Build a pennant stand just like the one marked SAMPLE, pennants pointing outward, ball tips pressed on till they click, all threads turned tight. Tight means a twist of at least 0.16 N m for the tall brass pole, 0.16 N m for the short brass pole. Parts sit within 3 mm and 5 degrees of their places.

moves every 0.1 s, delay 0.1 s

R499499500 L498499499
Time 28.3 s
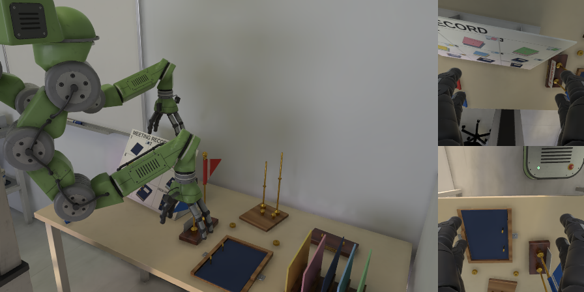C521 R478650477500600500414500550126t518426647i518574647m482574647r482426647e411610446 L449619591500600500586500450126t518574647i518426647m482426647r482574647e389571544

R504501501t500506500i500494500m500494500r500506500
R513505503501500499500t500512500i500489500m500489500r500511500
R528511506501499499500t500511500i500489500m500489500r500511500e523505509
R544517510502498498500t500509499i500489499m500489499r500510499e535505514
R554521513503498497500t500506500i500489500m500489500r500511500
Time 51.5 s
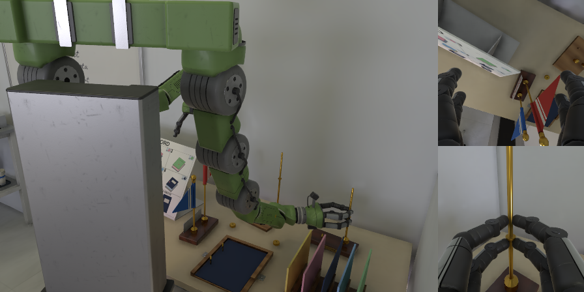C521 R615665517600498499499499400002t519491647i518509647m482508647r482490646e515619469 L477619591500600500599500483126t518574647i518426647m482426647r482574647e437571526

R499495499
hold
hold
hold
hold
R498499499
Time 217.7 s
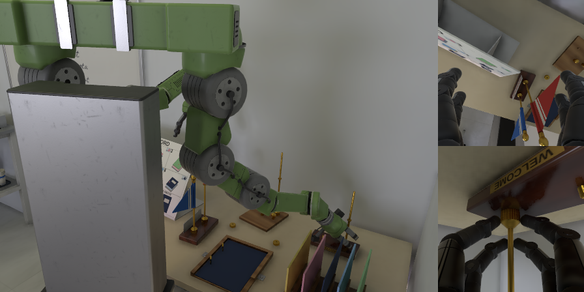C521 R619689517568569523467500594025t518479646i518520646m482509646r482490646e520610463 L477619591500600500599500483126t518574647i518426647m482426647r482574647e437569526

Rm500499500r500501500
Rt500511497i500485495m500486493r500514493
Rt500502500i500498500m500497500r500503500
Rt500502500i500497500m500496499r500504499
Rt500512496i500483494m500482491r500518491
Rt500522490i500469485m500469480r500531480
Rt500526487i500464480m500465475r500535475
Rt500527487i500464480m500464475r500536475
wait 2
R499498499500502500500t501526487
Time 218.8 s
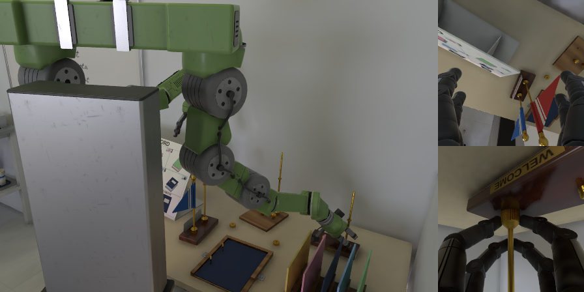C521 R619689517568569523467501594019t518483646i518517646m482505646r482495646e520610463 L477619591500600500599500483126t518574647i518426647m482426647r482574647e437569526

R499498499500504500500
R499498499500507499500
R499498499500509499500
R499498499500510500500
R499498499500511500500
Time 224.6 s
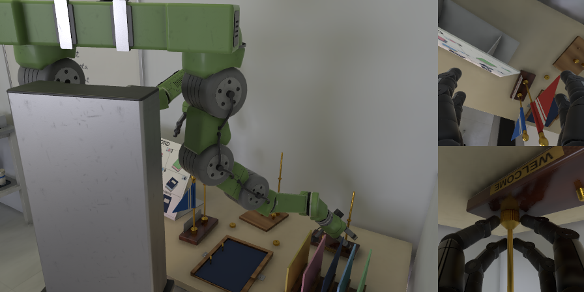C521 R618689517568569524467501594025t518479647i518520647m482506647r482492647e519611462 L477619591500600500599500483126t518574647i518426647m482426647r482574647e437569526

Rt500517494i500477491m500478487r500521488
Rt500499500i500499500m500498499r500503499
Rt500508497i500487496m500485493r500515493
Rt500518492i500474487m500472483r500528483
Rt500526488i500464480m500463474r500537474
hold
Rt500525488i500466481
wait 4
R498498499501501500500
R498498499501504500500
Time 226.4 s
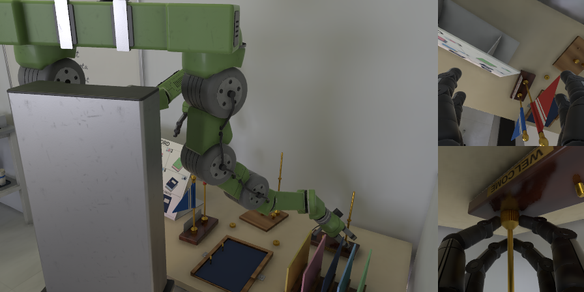C521 R619689517570569516478500598019t517482646i518516645m482504646r482495646e519611464 L477619591500600500599500483126t518574647i518426647m482426647r482574647e437569525

R498498499500510500500
R499497499500511500500
R499498499500510500500
R499497499500508500500
R499497499500506500500
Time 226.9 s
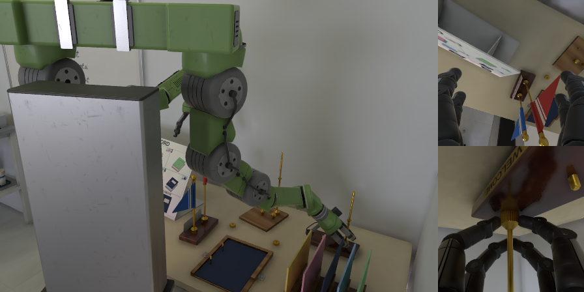C521 R618689517572569504495500600019t517481646i518516645m482504646r482495646e521611468 L477619591500600500599500483126t518574647i518426647m482426647r482574647e437569525

R500497499500504500500
hold
hold
hold
R499498499i499467482
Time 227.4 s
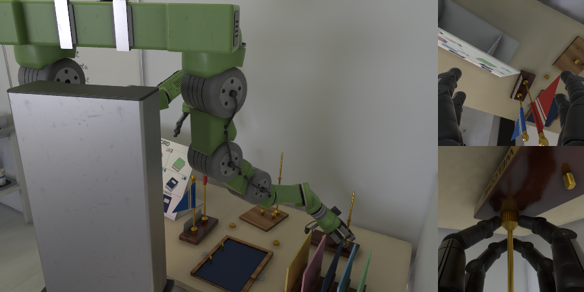C521 R618689516572570499501500600018t518482646i518516645m482504646r482495646e522611470 L477619591500600500599500483126t518574647i518426647m482426647r482574647e437569525

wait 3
R499499499
hold
Rm500465475r500535475
Rt501525487i500467483m500466474
R499498499t501524488i500469484m500468476r500532476
Rt500512496i500484494m500485491r500515491
Rt499500500i500499500m500504500r500497500
Rt499499500i500501500m500505500r500495500
Rt500498500i500501500m500505501r500495501
Ri500501499m500504500r500495500
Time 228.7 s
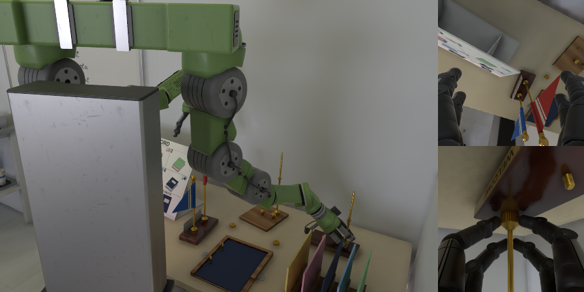C521 R618689516572569499501500600021t517480646i518518646m482507646r482492646e522611470 L477619591500600500599500483126t518574647i518426647m482426647r482574647e437569525

Rt500497500i500502500m500504501
Rt500491500i500509500m500512500r500488500
Ri500510501m500516500r500485500
Rt501496500i500507501m500513500r500488501
Rt501501501i500501501
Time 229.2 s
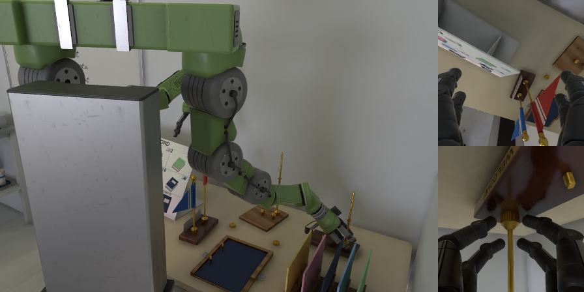C521 R618689516572569499501500600037t518472646i518525646m482519646r482481646e522611470 L477619591500600500599500483126t518574647i518426647m482426647r482574647e437569525

Rt501504500i500498500
Ri500497500
Rm500499500
Rm500499500
Rr500501500
R500499499500498500500
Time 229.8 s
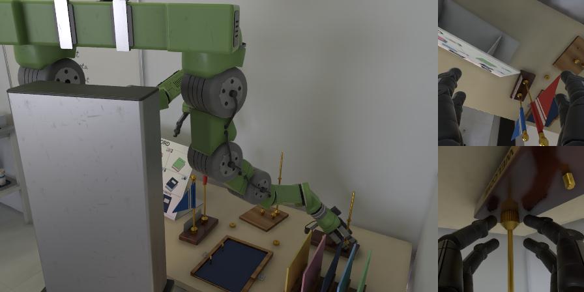C521 R618689516572569499501500600034t519475646i518524646m482525646r482475647e522611470 L477619591500600500599500483126t518574647i518426647m482426647r482574647e437569525

R501498499500495500500
R502498498500491500500
R501498498500487500500
R501499498500484500500
R500499499500483500500
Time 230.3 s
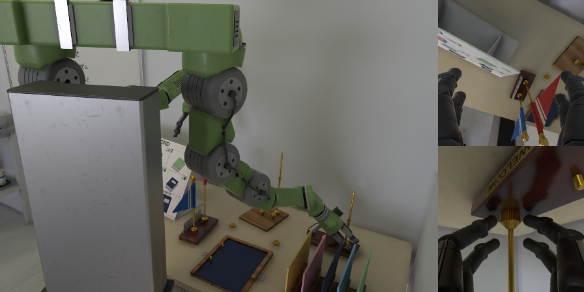C521 R619689516571570510486501599034t519475646i518524646m482525646r482475647e521611467 L477619591500600500599500483126t518574647i518426647m482426647r482574647e437569526

R500498499500485500500
R500498499500489499500
R500498499500493499500
hold
hold
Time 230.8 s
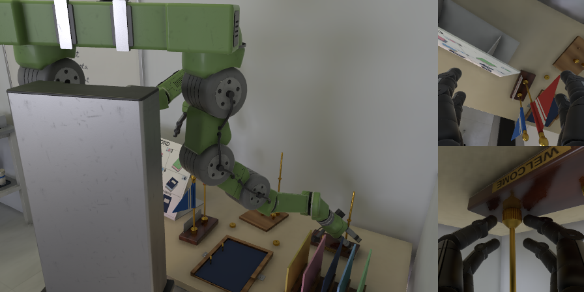C521 R619689517568569524466501594034t519475646i518524646m482525646r482475647e520610463 L477619591500600500599500483126t518574647i518426647m482426647r482574647e437569526

R499499500r500501500
R498499500t500504500i500496500m500495500r500505500
R497499500
Rt500504500i500496500r500505500
Rt500504500i500496500m500495500r500505500
Rt500504500i500496500m500496500r500505500
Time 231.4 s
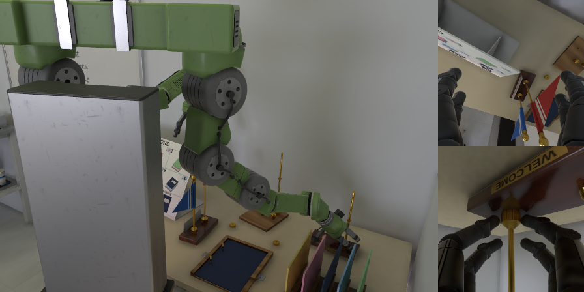C521 R619689517568569524466501594026t519479646i518521646m482521646r482480647e520611462 L477619591500600500599500483126t518574647i518426647m482426647r482574647e437569526

Rt500504500i500496500m500495500r500505500
Rt500499500i500501500m500495500r500505500
Rm500495500r500505500
Rm500495500r500506500
Rm500495500r500506500
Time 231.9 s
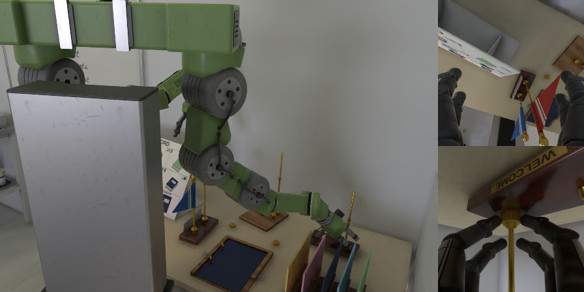C521 R619689517568569524466501594024t519480647i518520647m482514646r482487647e520611462 L477619591500600500599500483126t518574647i518426647m482426647r482574647e437569526

Rm500495500r500506500
Rm500495500r500506500
Rm500495500
Rt500504499i500493498m500494497r500507497
Rt500515495i500478492m500480489r500521488
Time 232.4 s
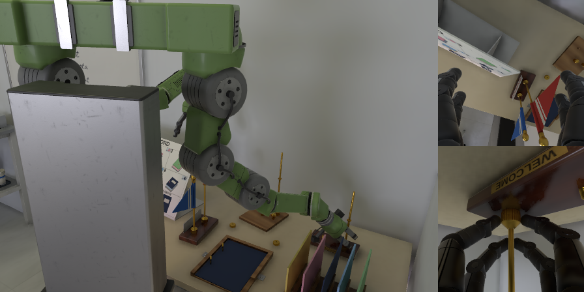C521 R619689517568569524466501594022t519481646i518519646m482507646r482495647e520611462 L477619591500600500599500483126t518574647i518426647m482426647r482574647e437569526

Rt500504500i500501500m500497499r500502499
Rt500507497i500488496m500487494r500514493
Rt500517492i500474488m500474485r500527484
Rt500525487i500463479m500464475r500537473
hold
Ri500464480m500464475r500536474
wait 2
R499498499501502500500
R499498499501504500500
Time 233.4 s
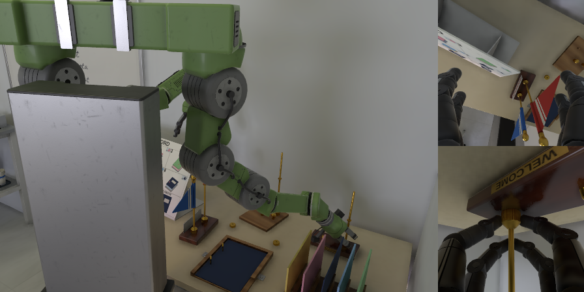C521 R619689517568569524467501594019t519483645i518518646m482506646r482496646e520611462 L477619591500600500599500483126t518574647i518426647m482426647r482574647e437569526

R499498500500507500500
R499498500500509500500
R499498500500510500500
R499498499500510500500
R499498499500510500500
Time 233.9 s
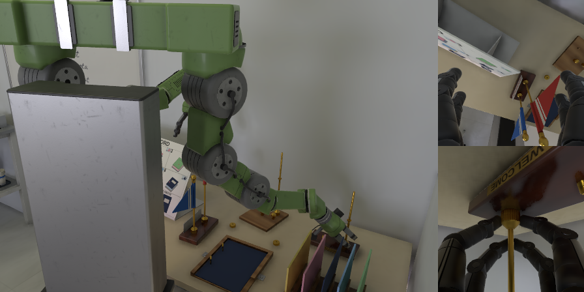C521 R619689517570569514480500598019t518483646i518517645m482506646r482496646e520611464 L477619591500600500599500483126t518574647i518426647m482426647r482574647e437569526

R499498499500510500500
R499498499500511500500t500525487i500466482
R499497499500511500500
R499497499500509500500
R499497499500506500500
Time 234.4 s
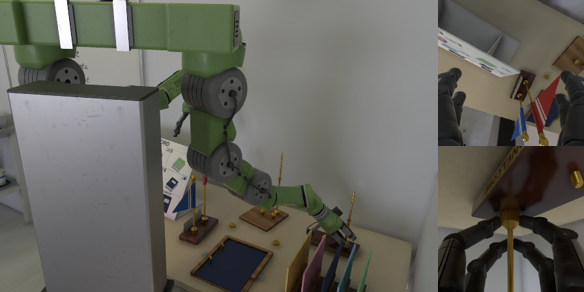C521 R619689516572570502496501600019t517482646i518517645m482506646r482496646e522611469 L477619591500600500599500483126t518574647i518426647m482426647r482574647e437569525

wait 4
Rt501526487i499467483
hold
hold
Rt501514494i499482493m500480490r500520489
R499497499t499500500i500499500m500499500r500501500
Rt500499500i500501500m500501500r500499500
Rt500499500i500501500m500501500r500499500
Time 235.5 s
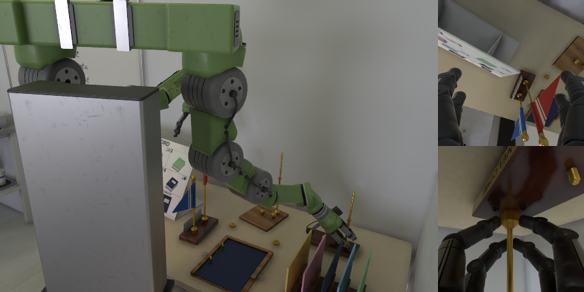C521 R619689517572570500500501600022t517480647i518518645m482507647r482495647e523611470 L477619591500600500599500483126t518574647i518426647m482426647r482574647e437569525

R498498499500501500500t500499499i500501500m500501499r500499499
R498499499t500498499i500502499m500502499r500498499
Rt500492500i500509501m500512500r500489500
Rt501492500i500509501m500515500r500483500
Rt501495500i500507501r500484500
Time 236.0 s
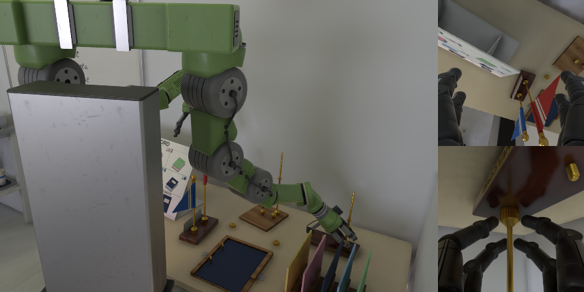C521 R619689516572570499501501600033t517475646i518523645m482514646r482488647e523611470 L477619591500600500599500483126t518574647i518426647m482426647r482574647e437569525

Rt501500501i500501501m500508501r500490500
Rt500503501i500498501
Rt500504500i500497500m500502500
hold
Ri500499500
hold
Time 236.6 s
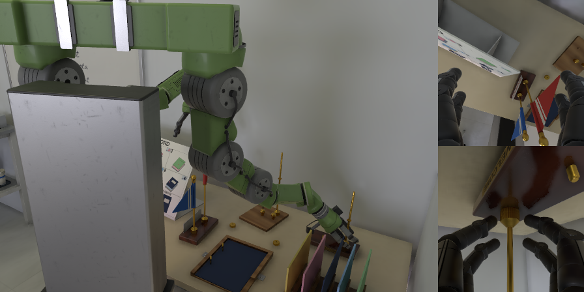C521 R619689516572570499501501600034t518475646i518525647m482525646r482476647e523611470 L477619591500600500599500483126t518574647i518426647m482426647r482574647e437569525

hold
R499499499
R499500499
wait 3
R495495499e499495501
R490491500
R482483500
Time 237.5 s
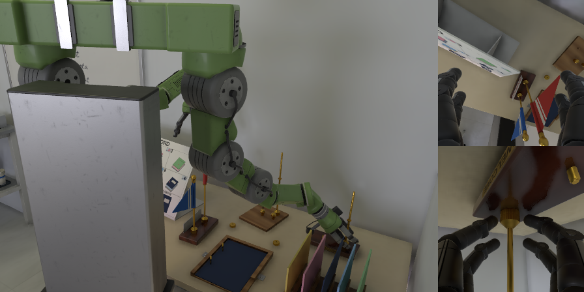C521 R619689516572570499501501600034t518475646i518525647m482525646r482476647e522610470 L477619591500600500599500483126t518574647i518426647m482426647r482574647e437569525

R476478500
R477476500
R482481500
R490489500
hold
